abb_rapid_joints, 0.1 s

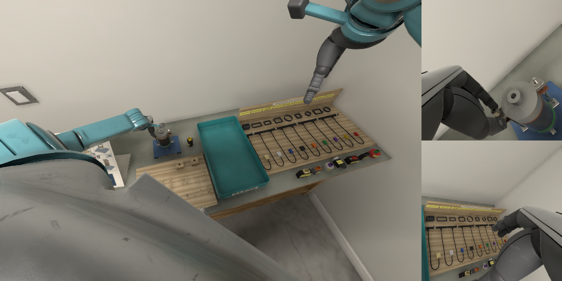R joints 90 5 -62 94 51 -112 73, 458 23 577, 0 0 -100, 100 0 0, 96, tips 15 -12 123, 21 106 124, 4 106 125. L joints -10 57 -9 86 19 -51 69, 359 572 155, 0 0 -100, -67 -75 0, 6, tips 15 -33 125, 15 -65 127, 7 -44 74. Torso joints 591. Base. Camera 76 42 780, 51 33 -80, 55 -84 0
T_ROB_R: MoveAbsJ [89.9,4.7,-62.5,94.4,51.4,-111.6,72.7], vmax, fine, tool0;
T_ROB_R: g_MoveTo 96.0;
T_ROB_R: Set_thumb [15.0,-12.0,123.1];
T_ROB_R: Set_index [21.2,105.6,124.3];
T_ROB_R: Set_middle [4.0,106.3,125.3];
T_ROB_L: MoveAbsJ [-9.7,56.6,-9.3,86.5,19.5,-51.0,69.4], vmax, fine, tool0;
T_ROB_L: g_MoveTo 6.0;
T_ROB_L: Set_thumb [15.2,-33.2,124.6];
T_ROB_L: Set_index [14.8,-64.6,126.5];
T_ROB_L: Set_middle [6.6,-43.7,74.2];
Set_torso [591.0];
Set_base [0.0,0.0,0.0];

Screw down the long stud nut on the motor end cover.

T_ROB_R: MoveAbsJ [89.9,4.7,-62.4,94.6,51.5,-111.7,72.8], vmax, fine, tool0;
T_ROB_L: MoveAbsJ [-9.3,55.9,-9.6,87.6,18.7,-52.1,69.9], vmax, fine, tool0;
T_ROB_L: g_MoveTo 2.8;
T_ROB_L: Set_thumb [15.3,-32.9,124.6];
T_ROB_L: Set_index [15.4,-58.9,125.2];
T_ROB_L: Set_middle [5.8,-43.3,73.7];
Set_base [0.0,-0.2,0.0];
